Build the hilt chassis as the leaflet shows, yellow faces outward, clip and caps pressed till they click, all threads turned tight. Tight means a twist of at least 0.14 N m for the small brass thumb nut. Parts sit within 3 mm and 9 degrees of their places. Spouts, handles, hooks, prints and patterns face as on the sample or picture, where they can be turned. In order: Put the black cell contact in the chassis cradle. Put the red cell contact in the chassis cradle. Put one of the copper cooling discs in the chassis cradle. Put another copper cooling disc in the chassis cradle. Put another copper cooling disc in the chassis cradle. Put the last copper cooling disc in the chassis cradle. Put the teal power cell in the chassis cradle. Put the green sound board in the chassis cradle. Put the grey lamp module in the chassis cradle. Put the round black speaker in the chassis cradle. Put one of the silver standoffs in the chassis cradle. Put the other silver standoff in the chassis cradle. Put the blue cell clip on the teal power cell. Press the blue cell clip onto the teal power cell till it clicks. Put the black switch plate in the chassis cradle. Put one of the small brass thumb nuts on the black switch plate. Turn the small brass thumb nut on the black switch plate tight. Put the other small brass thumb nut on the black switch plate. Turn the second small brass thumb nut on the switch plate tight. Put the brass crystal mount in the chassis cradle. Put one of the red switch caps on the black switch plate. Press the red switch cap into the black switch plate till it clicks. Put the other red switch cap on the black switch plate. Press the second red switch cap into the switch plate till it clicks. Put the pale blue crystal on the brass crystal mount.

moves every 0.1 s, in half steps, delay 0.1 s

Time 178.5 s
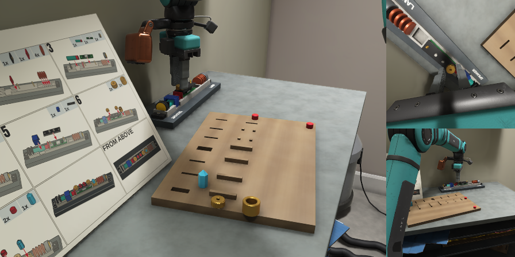C524 R494578489500600500558500419026

R502498499500412500500
R500496497500374500500
R500496497500356500500
R500496497500348500500
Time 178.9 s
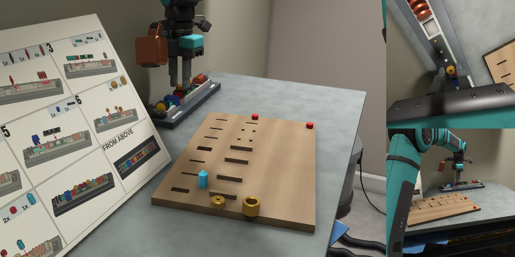C524 R494578489500600500591500459026

R500498497500354500500
R500498497502392499500
R500496497502436499500
hold
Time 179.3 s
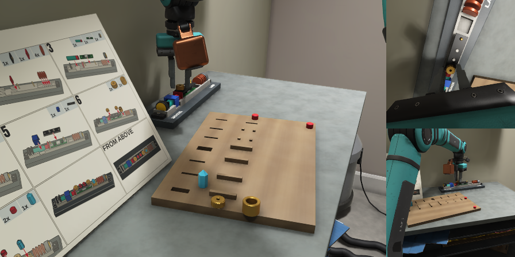C524 R495578489500600500598500522026

R499496498500490500491
R499498498500498500500
hold
hold
